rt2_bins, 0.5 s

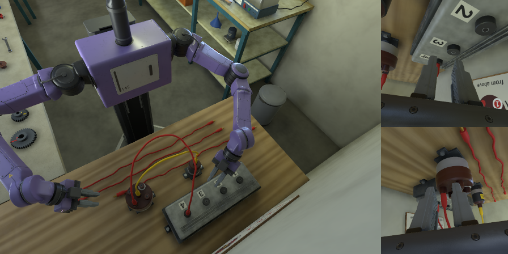R 465 -345 175, 27 57 -78, -91 41 -2, 24. L 628 77 157, 22 -60 -77, 95 32 2, 24. Base. Camera 775 -194 988, -42 33 -85, 53 85 7

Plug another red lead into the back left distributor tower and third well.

0 99 111 120 60 145 140 190 84 194 134 196 142 118 189 128 128 128
